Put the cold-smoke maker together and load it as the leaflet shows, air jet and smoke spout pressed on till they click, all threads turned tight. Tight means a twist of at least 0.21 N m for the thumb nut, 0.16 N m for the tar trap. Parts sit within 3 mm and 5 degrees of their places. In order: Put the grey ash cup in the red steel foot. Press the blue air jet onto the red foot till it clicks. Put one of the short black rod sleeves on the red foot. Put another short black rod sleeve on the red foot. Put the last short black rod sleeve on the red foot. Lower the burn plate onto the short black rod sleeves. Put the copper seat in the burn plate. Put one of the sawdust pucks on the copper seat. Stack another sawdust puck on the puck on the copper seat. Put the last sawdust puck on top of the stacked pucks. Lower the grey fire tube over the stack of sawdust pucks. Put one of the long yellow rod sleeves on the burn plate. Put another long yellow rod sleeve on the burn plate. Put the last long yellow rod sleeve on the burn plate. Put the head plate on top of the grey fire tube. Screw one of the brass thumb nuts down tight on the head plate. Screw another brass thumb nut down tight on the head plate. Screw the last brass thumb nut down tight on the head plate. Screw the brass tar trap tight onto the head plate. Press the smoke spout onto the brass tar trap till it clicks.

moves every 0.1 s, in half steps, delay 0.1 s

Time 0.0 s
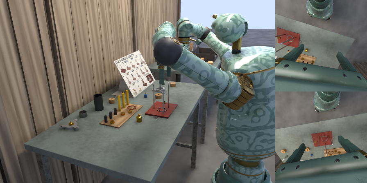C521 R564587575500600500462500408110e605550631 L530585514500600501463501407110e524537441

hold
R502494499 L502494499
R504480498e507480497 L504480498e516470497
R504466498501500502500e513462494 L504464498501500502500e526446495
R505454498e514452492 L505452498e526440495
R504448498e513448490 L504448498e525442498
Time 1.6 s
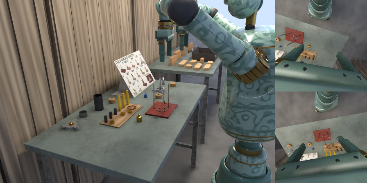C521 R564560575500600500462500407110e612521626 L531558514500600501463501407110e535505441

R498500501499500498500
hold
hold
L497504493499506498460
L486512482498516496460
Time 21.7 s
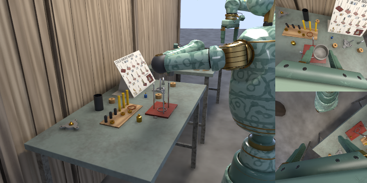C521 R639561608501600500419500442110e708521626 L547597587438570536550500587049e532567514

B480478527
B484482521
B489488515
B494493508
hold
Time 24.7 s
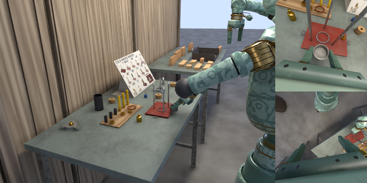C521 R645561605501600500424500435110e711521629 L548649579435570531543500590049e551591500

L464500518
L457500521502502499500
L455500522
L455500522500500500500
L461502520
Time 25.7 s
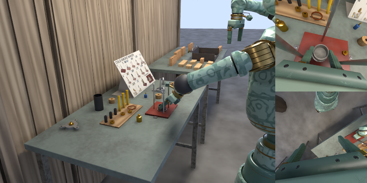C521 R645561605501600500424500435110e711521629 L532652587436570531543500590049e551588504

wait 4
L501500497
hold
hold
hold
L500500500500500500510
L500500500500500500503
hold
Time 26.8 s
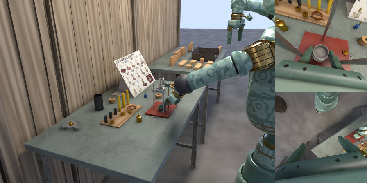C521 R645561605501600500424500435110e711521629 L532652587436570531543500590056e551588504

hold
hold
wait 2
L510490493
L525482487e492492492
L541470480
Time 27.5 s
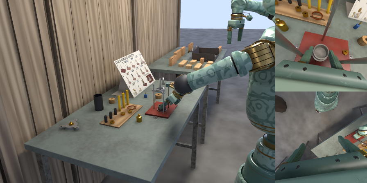C521 R645561605501600500424500435110e711521629 L533651586436570531543500590052e550588503

L553460472
L555454467499500498500
L549452463498498496488
L522448451494496487500
L493448440488494479500
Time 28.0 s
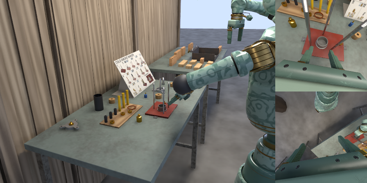C521 R645561605501600500424500435110e711521629 L547640577438572530543499590040e546585496

L474446433486492473500
L465446430485492472500
L457448438486492469500
L453450449486492469500
L446452463486492469500
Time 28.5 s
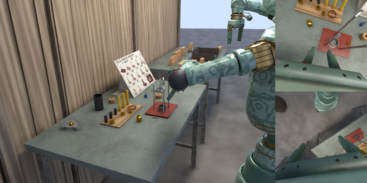C521 R645561605501600500424500435110e711521629 L539627561455587519538500593040e541574482

L440454472488492468500
L436456480488492468500
L435458487488492468500
L433460492489492470500
L437464497490494474500
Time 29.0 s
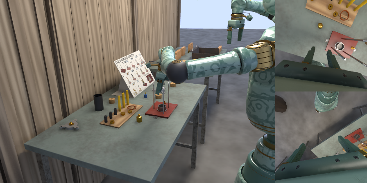C521 R645561605501600500424500435110e711521629 L523614554483598506531500595040e538565478

L453474499494496481500
L471482500496496486500
L487492499
L497498499
hold
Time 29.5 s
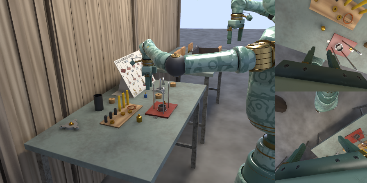C521 R645561605501600500424500435110e711521629 L512608553500600500528500596040e538561486

hold
hold
B502501497
B505501492
B508502487
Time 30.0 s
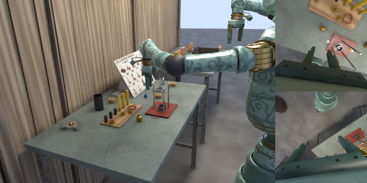C521 R645560606501600500423500436110e712521629 L512608555500600500529500596040e537561488

B512504483
B515505478
B517505473
B520505470
B522506466
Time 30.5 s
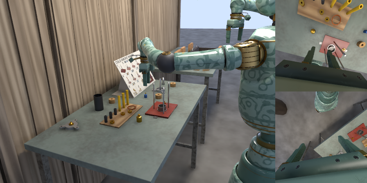C521 R647560613501600500418500443110e715521630 L509608575500600500537500593040e529561505

B523507464
B524507463
B525507462
B525507462
B525507462
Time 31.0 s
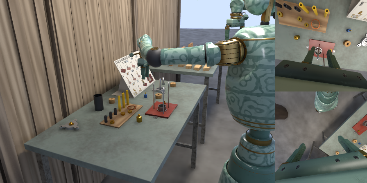C521 R650561623501600500411500454110e720521630 L509608603500600500549500587040e520561528

B524506464
B523506466
B520506469
B517505473
B515504477
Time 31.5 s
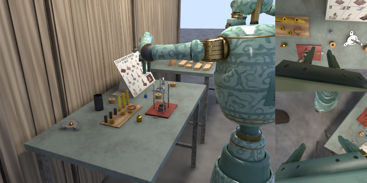C521 R656561633500600500406500467110e726521630 L513608633500600500561500580040e513561560

B513503481
B509503486
B505502492
hold
hold
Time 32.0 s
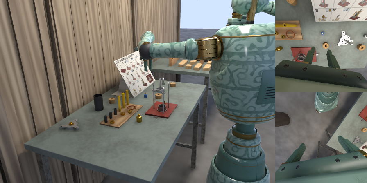C521 R658561636500600499404500472110e728521630 L515608642500600500564500577040e512561570

hold
hold
hold
hold
hold
L502512499
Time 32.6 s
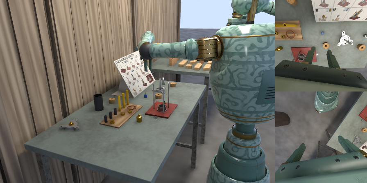C521 R658561636500600500404500471110e728521630 L515608642500600500564500577040e512561570

L502528499
L500552500
L500570500
L501584497
L501588497
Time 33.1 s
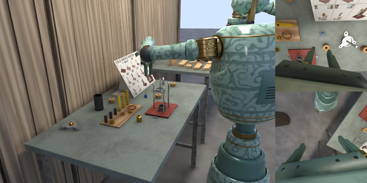C521 R658561636500600500404500471110e728521630 L515622642500600500564500577040e513569570

L502586499
L502578499
L502558499
L502534499
L502514499
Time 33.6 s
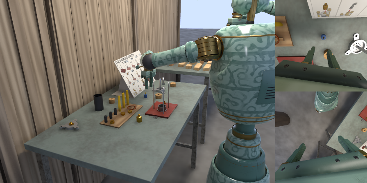C521 R658561636500600500404500471110e728521630 L516642642500600500564500577040e516577570

L499502498
hold
hold
L491510509
L480522520500502500500
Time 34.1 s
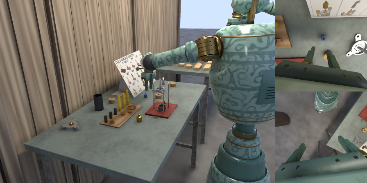C521 R658561636500600500404500471110e728521630 L515644642500600500564500577040e517578571

L475532527
L476540524
L484544514
L493542505
L496538502
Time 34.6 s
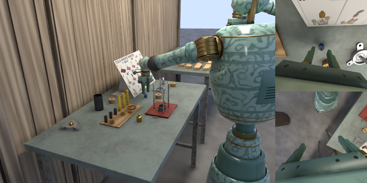C521 R658561636500600500404500471110e728521630 L510654648500600500565500576040e525583579

L498532501
L500518500
hold
hold
hold
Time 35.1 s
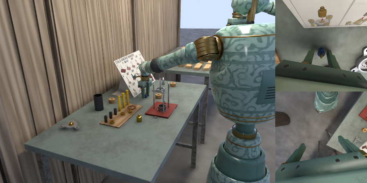C521 R658561636500600500404500471110e728521630 L510660648500600500565500576040e527585580

hold
L502498499500500500460
hold
hold
hold
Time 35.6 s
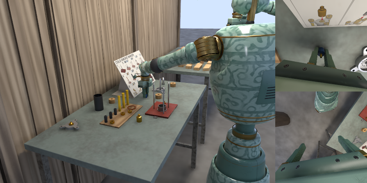C521 R658561636500600500404500471110e728521630 L510660648500600500565500576021e527585580

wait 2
L500486500
L503470497
L513460481
L529460463e451480449
L545466443
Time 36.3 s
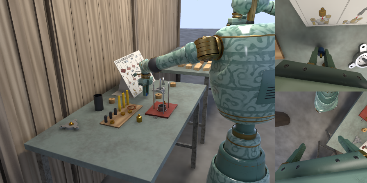C521 R658561636500600500404500471110e728521630 L512653645499600501565500576021e520581573

L555474427
L561480420
L562480422
L561480425
L559482426
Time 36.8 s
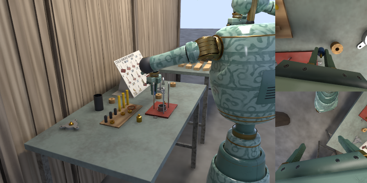C521 R658561636500600499404500471110e728521630 L527647626499600501565500576021e509577555

L550486434
L541492449
L530500465
L521510473
L512522484
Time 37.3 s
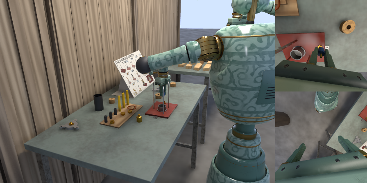C521 R658561636500600500404500471110e728521630 L538645612499600501565500576021e507576548

L505526491
L503516497
L502506499
hold
hold
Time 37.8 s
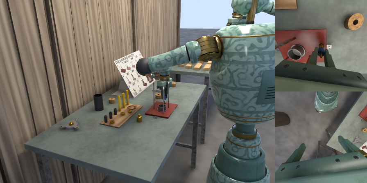C521 R658561636500600500404500471110e728521630 L540649611500600500565500576021e507578548

L498500501502500499500
L496504502
L498510501
L500512500
L500510500
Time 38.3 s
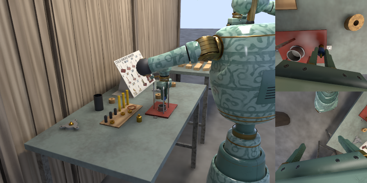C521 R658561636500600500404500471110e728521630 L539651611500600501565499576021e508578548

L500510500
L501510497
L501506497
L500502500
hold
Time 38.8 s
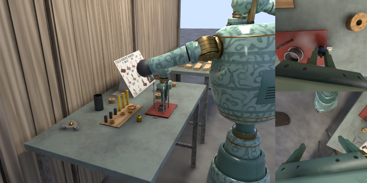C521 R658561636500600500404500471110e728521630 L539653611500600501565499576021e508579548

hold
hold
L502506499
L501512497
L499514498
L502516499
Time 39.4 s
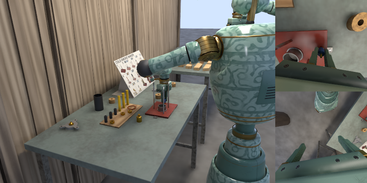C521 R658561636500600500404500471110e728521630 L539655611500600501565499576021e508580548

L501522497
L501528497
hold
L501524497
hold
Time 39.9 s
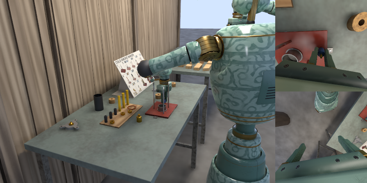C521 R658561635500600500404500471110e728521630 L539655611499600502565499576021e508580548

hold
L501516497
L501508497
L501500497
L501494497
hold
